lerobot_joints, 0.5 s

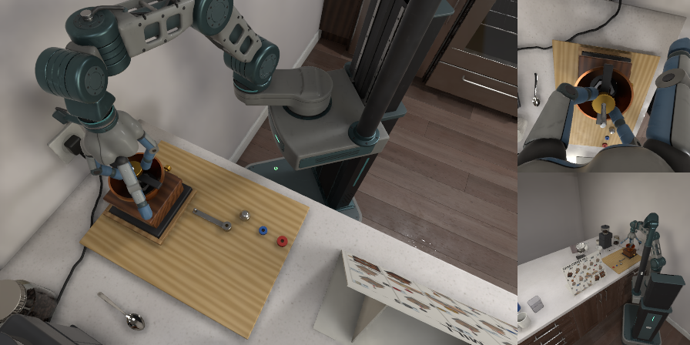R joints 14 -50 25 65 -24 90 -133, 549 231 1089, 0 0 -100, -98 -21 0, 33, tips 0 -26 159, 124 0 138, 0 26 159, -124 0 138. Torso joints 580. Base. Camera 377 648 1699, -13 -49 -87, -97 24 1
{"j1.pos": 14.0, "j2.pos": -49.6, "j3.pos": 25.1, "j4.pos": 64.8, "j5.pos": -23.6, "j6.pos": 90.0, "j7.pos": -133.0, "grip.pos": 21, "thumb_x.pos": 0.0, "thumb_y.pos": -26.1, "thumb_z.pos": 158.6, "index_x.pos": 123.9, "index_y.pos": 0.0, "index_z.pos": 138.2, "middle_x.pos": 0.0, "middle_y.pos": 26.1, "middle_z.pos": 159.0, "ring_x.pos": -123.9, "ring_y.pos": 0.0, "ring_z.pos": 138.2, "t1.pos": 580.3, "forward.pos": 0.0, "left.pos": 0.0, "turn_left.pos": 0.0}

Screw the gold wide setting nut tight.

{"j1.pos": 12.5, "j2.pos": -51.1, "j3.pos": 22.8, "j4.pos": 68.3, "j5.pos": -3.3, "j6.pos": 88.9, "j7.pos": -99.0, "grip.pos": 10, "thumb_x.pos": 0.0, "thumb_y.pos": -7.4, "thumb_z.pos": 147.5, "index_x.pos": 113.8, "index_y.pos": 0.0, "index_z.pos": 146.5, "middle_x.pos": 0.0, "middle_y.pos": -4.0, "middle_z.pos": 140.2, "ring_x.pos": -112.6, "ring_y.pos": 0.0, "ring_z.pos": 146.8, "t1.pos": 580.3, "forward.pos": -0.1, "left.pos": 0.0, "turn_left.pos": 0.0}
